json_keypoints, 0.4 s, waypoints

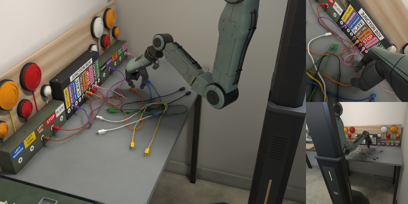R 517 -172 79, 2 -15 -99, 99 14 0, 10, tips 19 35 149, 21 77 150, 8 52 90, -13 49 80. Base. Camera -56 1116 880, 30 -79 -54, -94 -35 -1
{"arm": {"points": [514.1, -153.5, 198.0, 501.8, -173.9, 79.4, 531.9, -169.8, 79.5], "thumb": [19.5, 35.1, 148.5], "index": [21.1, 76.7, 149.5], "middle": [8.1, 52.4, 90.0], "ring": [-13.5, 48.8, 80.0]}, "base": [0.0, 0.0, 0.000]}

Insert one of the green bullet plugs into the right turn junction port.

{"arm": {"points": [515.2, -112.1, 199.1, 522.2, -148.1, 83.9, 547.3, -131.4, 84.1], "thumb": [19.7, 35.5, 148.5], "index": [20.8, 76.5, 149.4], "ring": [-13.5, 48.3, 79.3]}, "base": [0.1, 0.0, 0.000]}
